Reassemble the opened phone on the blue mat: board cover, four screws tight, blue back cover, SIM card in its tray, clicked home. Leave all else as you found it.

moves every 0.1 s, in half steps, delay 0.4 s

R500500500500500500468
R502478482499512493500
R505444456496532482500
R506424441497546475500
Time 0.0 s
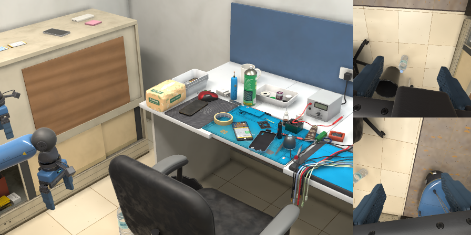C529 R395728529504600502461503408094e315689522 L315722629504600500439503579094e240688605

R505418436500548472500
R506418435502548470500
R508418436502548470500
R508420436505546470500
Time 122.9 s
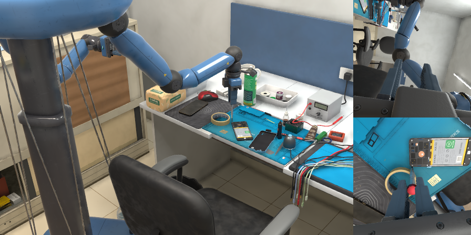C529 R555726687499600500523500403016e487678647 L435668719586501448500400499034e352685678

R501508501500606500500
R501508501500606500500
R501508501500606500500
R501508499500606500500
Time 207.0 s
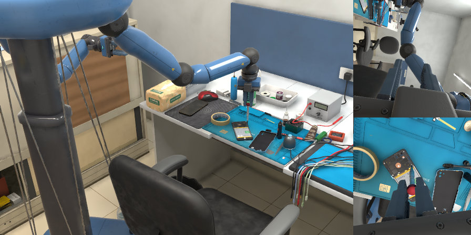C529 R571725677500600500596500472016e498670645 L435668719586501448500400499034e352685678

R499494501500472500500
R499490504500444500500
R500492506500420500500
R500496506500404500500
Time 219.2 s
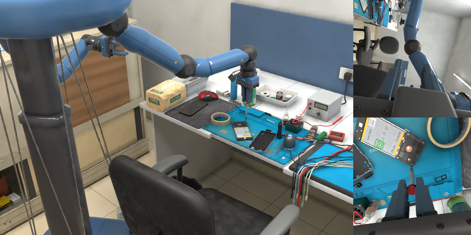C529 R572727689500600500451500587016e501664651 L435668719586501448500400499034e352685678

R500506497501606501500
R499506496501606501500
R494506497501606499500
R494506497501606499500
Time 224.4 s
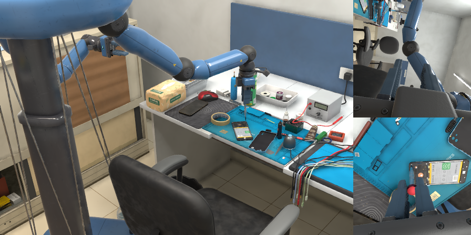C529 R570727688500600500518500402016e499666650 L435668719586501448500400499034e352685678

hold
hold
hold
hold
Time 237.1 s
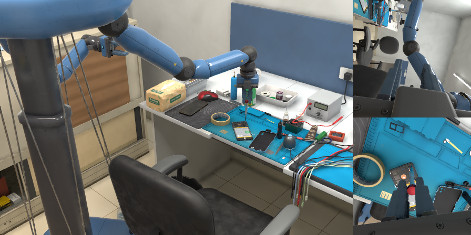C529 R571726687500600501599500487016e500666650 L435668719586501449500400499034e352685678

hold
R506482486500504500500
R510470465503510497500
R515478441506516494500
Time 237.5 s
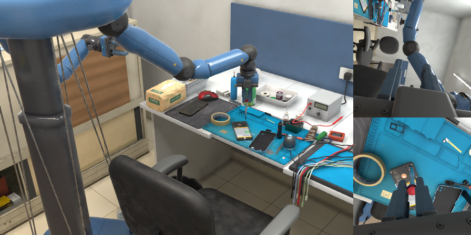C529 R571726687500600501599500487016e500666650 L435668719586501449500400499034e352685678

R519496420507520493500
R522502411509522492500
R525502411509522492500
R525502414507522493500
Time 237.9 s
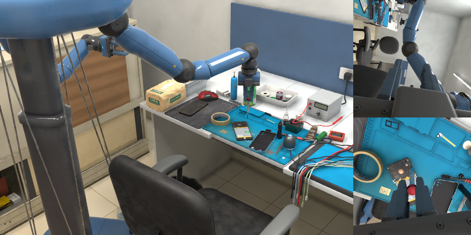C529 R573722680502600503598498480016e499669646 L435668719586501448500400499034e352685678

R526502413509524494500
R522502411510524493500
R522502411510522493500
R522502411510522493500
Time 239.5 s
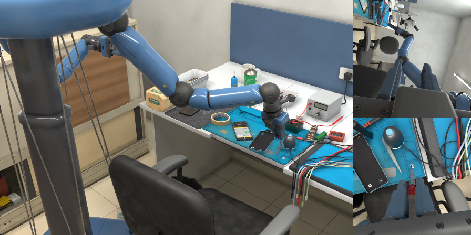C529 R593726606528593524564500424016e498674607 L435668719586501448500400499034e352685678

R500498500
hold
hold
R500506500
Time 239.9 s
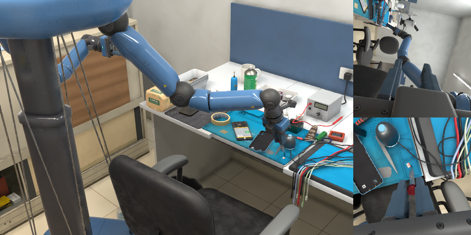C529 R593729605528593524564500423016e498674607 L435668719586501449500400499034e352685678

R500512500
R500510500
R499506499
hold
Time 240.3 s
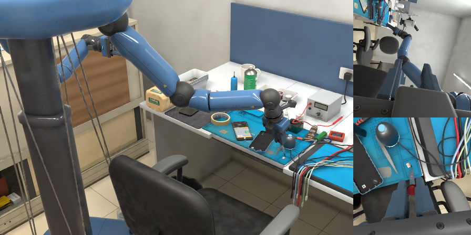C529 R593729605528593524564500424016e498674607 L435668719586501448500400499034e352685678

R500502500
hold
R500500500
hold
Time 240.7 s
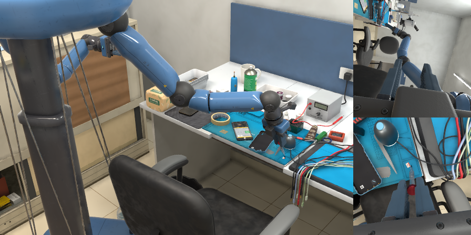C529 R593731605528593524564500424016e498674607 L435668719586501448500400499034e352685678

hold
R499500501
R496500501
R494498503
R493498504
R494500506
R496500504
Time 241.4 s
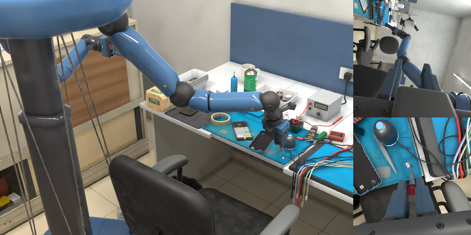C529 R593731605528593524564500423016e498674607 L435668719586501448500400499034e352685678

R494500503
R494500503
hold
hold
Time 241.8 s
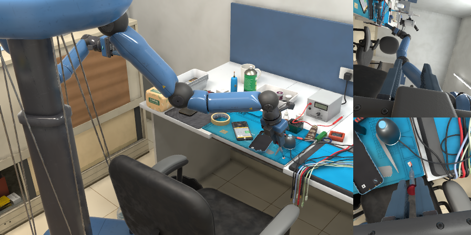C529 R592731606528593524564500423016e497675608 L435668719586501448500400499034e352685678

hold
R500496500
R501494501499500501500
R508492503494498506500
R514490506489496511500
R514492506487494513500
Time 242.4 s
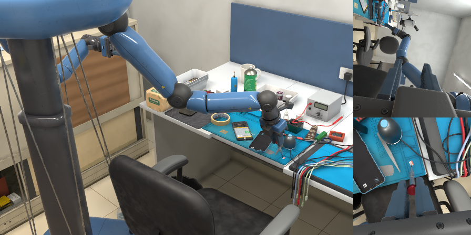C529 R591731607528593524564500424016e496676608 L435668719586501449500400499034e352685678

R518494507487494515500
R521494507487494515500
R518494504487494513500
R517496506487494513500
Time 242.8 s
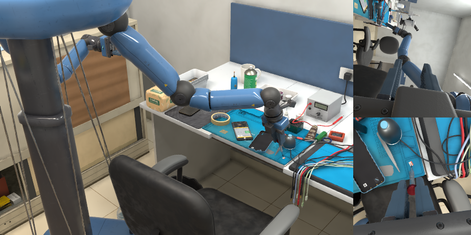C529 R593729608522596519566499425016e502671609 L435668719586501449500400499034e352685678

R517494506489496514500
R508496506491498508500
R501504501497498503500
R500508500
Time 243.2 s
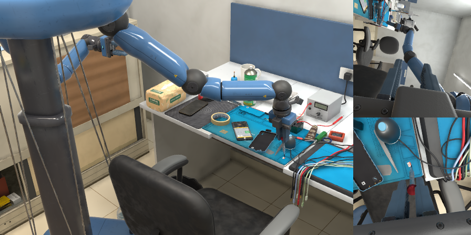C529 R597729609511599510570500428016e513658612 L435668719586501449500400499034e352685678

R501502499
hold
hold
hold
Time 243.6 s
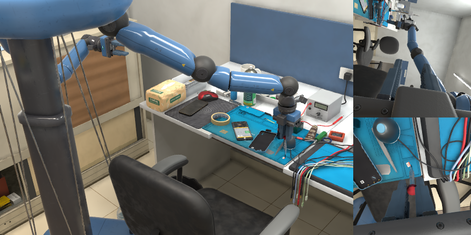C529 R599729610505600506571500430016e519650613 L435668719586501449500400499034e352685678

R497500500
R494500500
R493500501
R493500504
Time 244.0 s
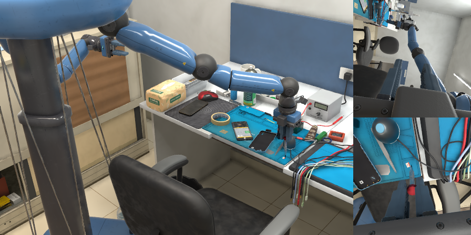C529 R599729610505600506571500430016e519650613 L435668719586501449500400499034e352685678

R494500506
R494500503
R494500503
R494500503
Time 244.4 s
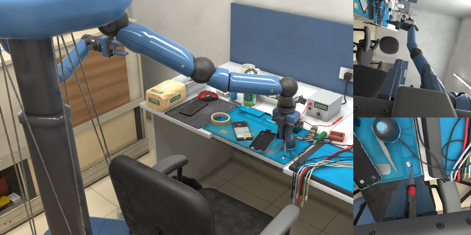C529 R598729610506600506571500430016e517653613 L435668719586501448500400499034e352685678

hold
hold
hold
R497500503
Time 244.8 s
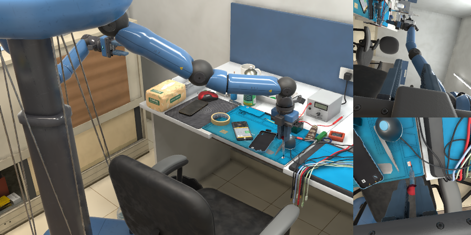C529 R597729611506600506571500430016e515656613 L435668719586501448500400499034e352685678

R496500504
R496500504
hold
hold
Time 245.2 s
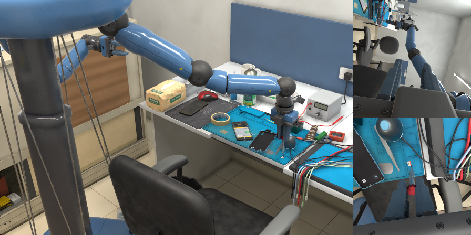C529 R597729611506600506571500430016e515656614 L435668719586501448500400499034e352685678

hold
R499496499
R497494500
R491494503
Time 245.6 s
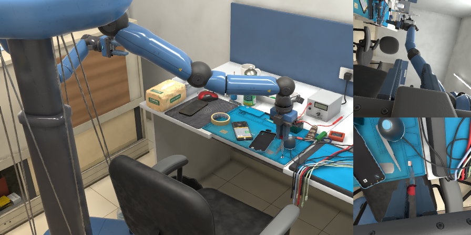C529 R596729612506600506571500430016e514657614 L435668719586501448500400499034e352685678

R487498504
R489504503
R496506501
hold
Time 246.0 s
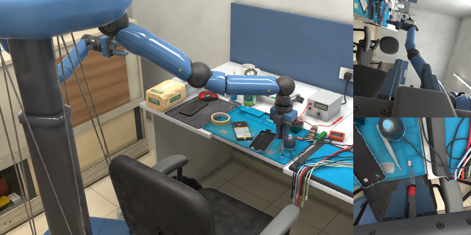C529 R596728612506600506571500430016e513659614 L435668719586501448500400499034e352685678

hold
hold
R501500501
R501500504
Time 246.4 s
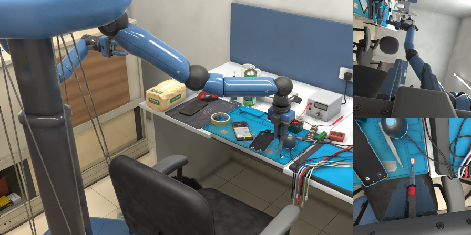C529 R594729612505600506571500430016e512660614 L435668719586501449500400499034e352685678

R501500504
R503500503
R504500504
R504500504
R504500504
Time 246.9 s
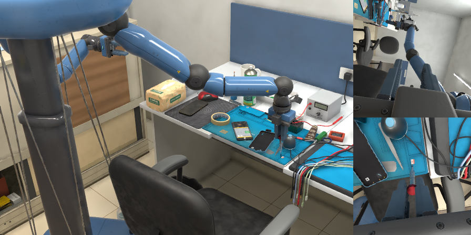C529 R595729613505600506571500430016e513660614 L435668719586501448500400499034e352685678

R501500504
hold
R500500500
hold
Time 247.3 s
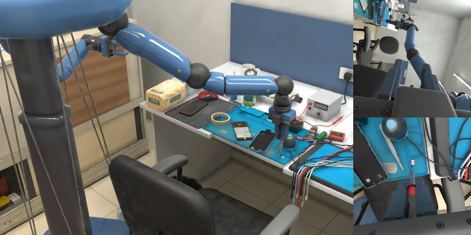C529 R595729613505600506571500430016e514659615 L435668719586501448500400499034e352685678

hold
R501500501
R503500503
R501500504
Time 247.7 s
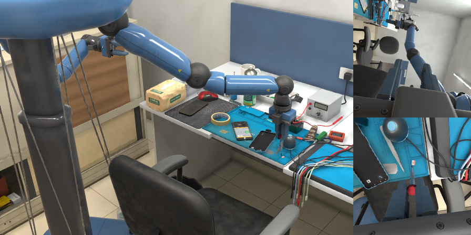C529 R595729614505600506571500430016e513659615 L435668719586501448500400499034e352685678

R501500504
hold
hold
hold
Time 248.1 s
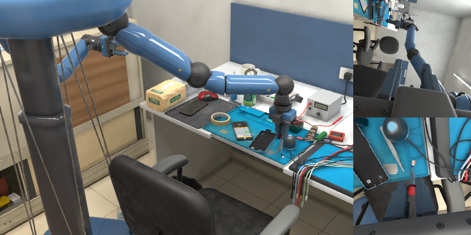C529 R596729614505600506571500430016e514658615 L435668719586501449500400499034e352685678

R497500497501500499504
R497498497
R497496497
R499494499500502500500
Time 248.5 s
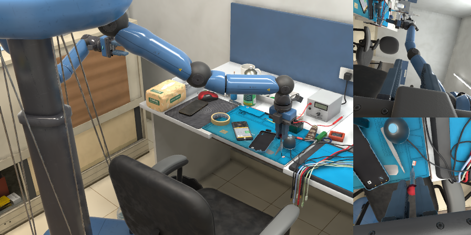C529 R596729614505600506571500430016e514658615 L435668719586501449500400499034e352685678

R493496496504510493500
R484498496507516485500
R480502494510520482500
R482504493513520482500
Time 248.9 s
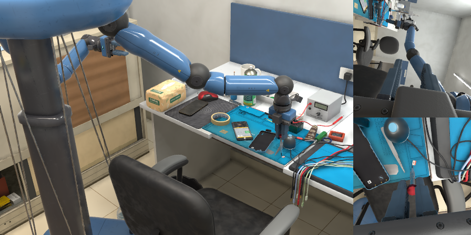C529 R595729614506600506571500429016e513660615 L435668719586501449500400499034e352685678

R483506491513520482500
R483506491514520483500
R482506493514520483500
R486506494513518485500
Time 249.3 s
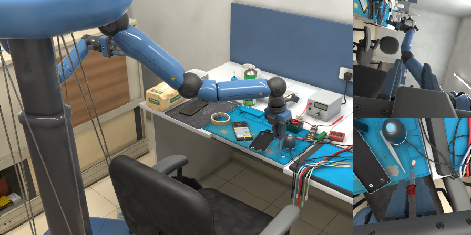C529 R593729613518598511561498421016e501673613 L435668719586501448500400499034e352685678

R493504496509510492500
R499502499503504497500
hold
R499502501
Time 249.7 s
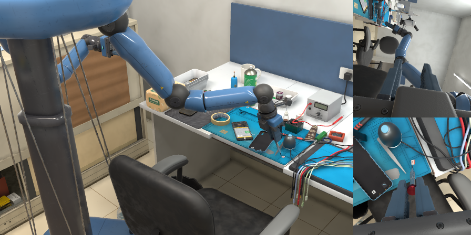C529 R589730611533593517548499413016e489681612 L435668719586501448500400499034e352685678

hold
hold
hold
hold
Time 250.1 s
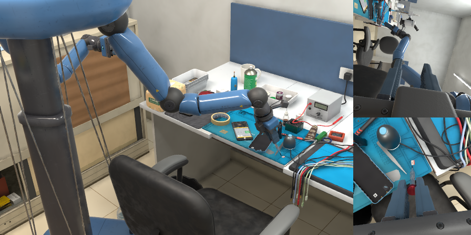C529 R588731611536592518545500411016e488682612 L435668719586501449500400499034e352685678

R501500499
R501502499
R501504499
hold
hold
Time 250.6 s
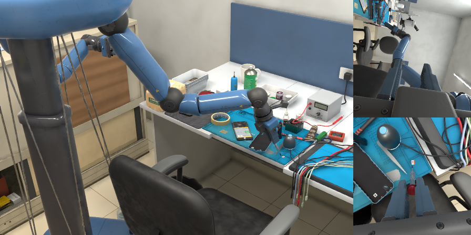C529 R588731611536592518546500411016e488682612 L435668719586501449500400499034e352685678

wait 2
R500500500
hold
R501500501
R503500500
R503498500
hold
R501498501
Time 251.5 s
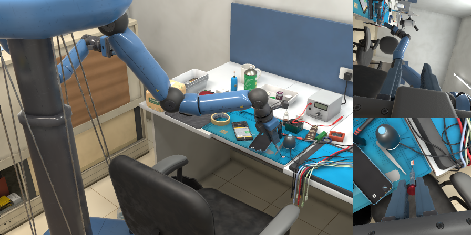C529 R588731611536592518546500411016e489682612 L435668719586501448500400499034e352685678

R501496501
R501494501
R501496501501500499500
R501496501
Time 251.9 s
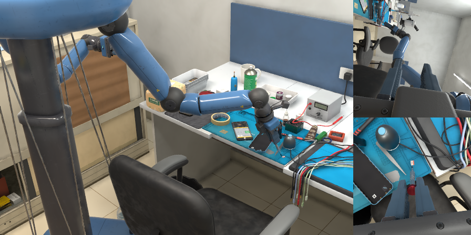C529 R589731611535592518546500411016e489681612 L435668719586501448500400499034e352685678

hold
R501496501
R500496503
R500498506
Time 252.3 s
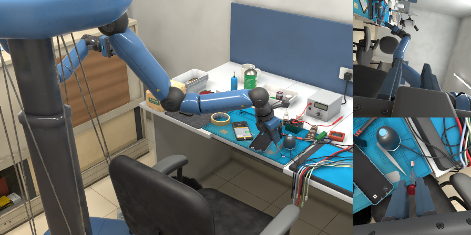C529 R589730611536592518546500411016e489681612 L435668719586501448500400499034e352685678

hold
R500500503
R500498503
hold
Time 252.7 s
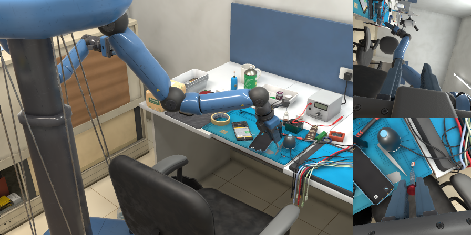C529 R589730612536592518546500411016e489681612 L435668719586501449500400499034e352685678

hold
R500500500
hold
hold
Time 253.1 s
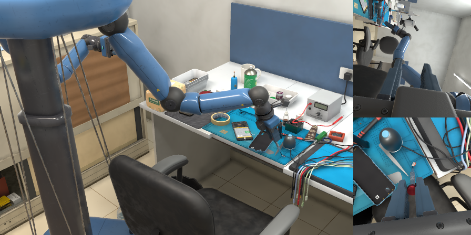C529 R589730613536592518546500411016e489681612 L435668719586501449500400499034e352685678

hold
hold
hold
R500500500
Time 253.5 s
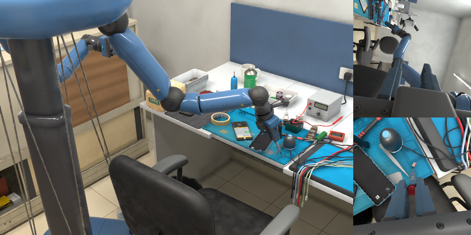C529 R589730613536592519546500411016e489681612 L435668719586501449500400499034e352685678

hold
R499502499
R497502500
hold
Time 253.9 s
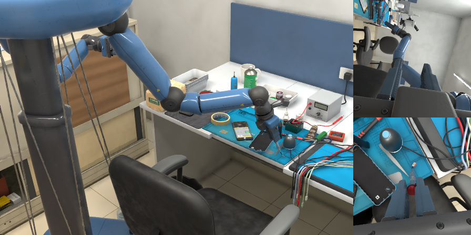C529 R589730613536592518546500411016e489681612 L435668719586501448500400499034e352685678

hold
R499502499
R497502500
R497500500
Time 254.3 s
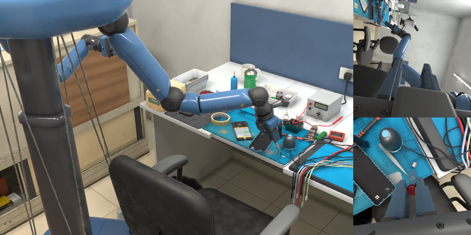C529 R589730613536592518546500411016e489682612 L435668719586501448500400499034e352685678

R497498500
R496494499
R497492500
hold
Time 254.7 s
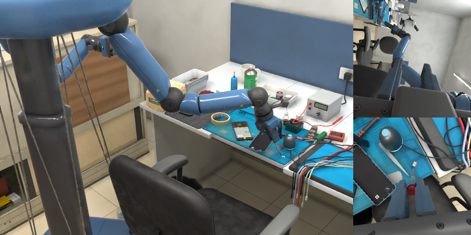C529 R589731613536592518546500411016e489682613 L435668719586501449500400499034e352685678

hold
hold
R508496500494492506490
R523492500489482514500
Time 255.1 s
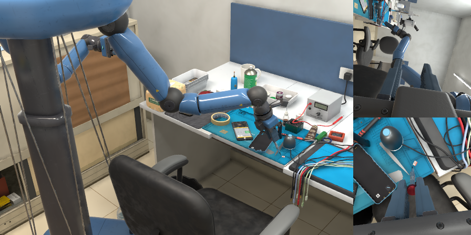C529 R588730613536592518545500411016e488682613 L435668719586501449500400499034e352685678

R527492502487480515500
R527494502487480515500
R525496500487480515500
R527494499490480515500
R525494500490480515500
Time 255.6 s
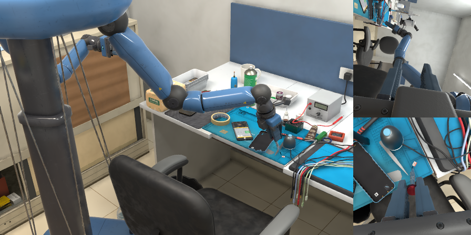C529 R591728613528595516553499415016e497676613 L435668719586501449500400499034e352685678

R524494499491480514500
R513500502494488508500
R503504500
hold
